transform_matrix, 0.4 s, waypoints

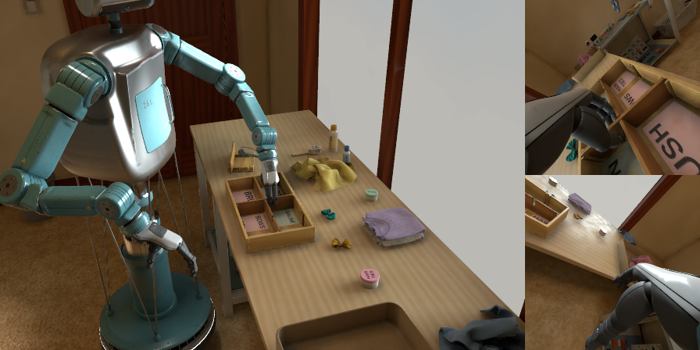R 326 -454 154, 0 0 -100, 100 0 0, 96, tips 15 -12 123, 21 106 124, 4 106 125. L 481 50 52, 3 -4 -100, -42 91 -4, 21, tips 15 -30 124, 24 -69 125, 7 -63 125. Base. Camera 757 -1301 915, -19 85 -48, 98 20 -3
right matrix: 0.000 1.000 -0.001 0.326 1.000 0.000 -0.001 -0.454 -0.001 -0.001 -1.000 0.154; gripper: 0.096; thumb: 0.015 -0.012 0.123; index: 0.021 0.106 0.124; middle: 0.004 0.106 0.125
left matrix: -0.909 -0.416 0.028 0.481 -0.417 0.908 -0.035 0.050 -0.011 -0.044 -0.999 0.052; gripper: 0.021; thumb: 0.015 -0.030 0.124; index: 0.024 -0.069 0.125; middle: 0.007 -0.063 0.125
base: 0.000 0.000 0.000

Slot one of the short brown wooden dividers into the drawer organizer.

right matrix: 0.000 1.000 0.000 0.326 1.000 0.000 -0.001 -0.454 -0.001 0.000 -1.000 0.154
left matrix: -0.888 -0.458 0.029 0.469 -0.459 0.888 -0.034 0.066 -0.010 -0.043 -0.999 0.096; gripper: 0.020; index: 0.025 -0.067 0.126
